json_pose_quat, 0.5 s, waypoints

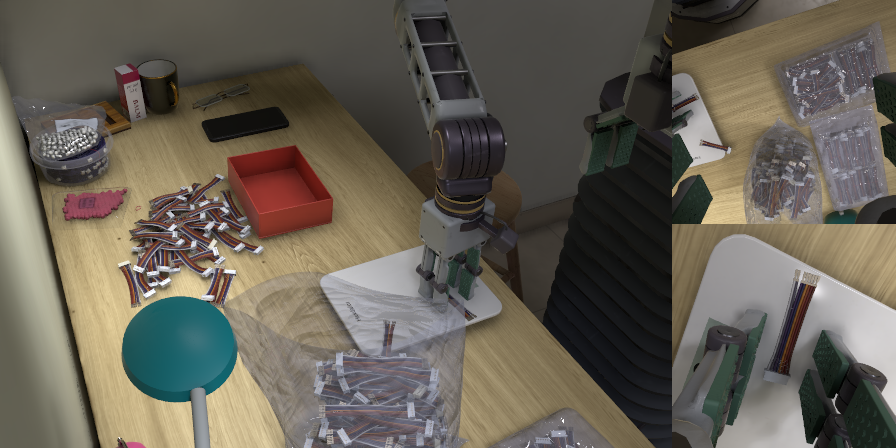R 506 -33 786, 0 0 -100, 99 16 1, 36. L 486 221 1104, 0 0 -100, 0 100 0, 112. Camera 960 575 1496, -33 -71 -63, -91 41 1
{"right": {"position": [0.506, -0.033, 0.786], "rotation": [0.002, 0.649, 0.760, 0.002], "gripper": 0.036}, "left": {"position": [0.486, 0.221, 1.104], "rotation": [0.001, 0.000, -1.000, 0.000], "gripper": 0.112}}

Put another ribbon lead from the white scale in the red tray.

{"right": {"position": [0.506, -0.033, 0.782], "rotation": [0.003, 0.646, 0.764, 0.003], "gripper": 0.007}, "left": {"position": [0.487, 0.220, 1.104]}}
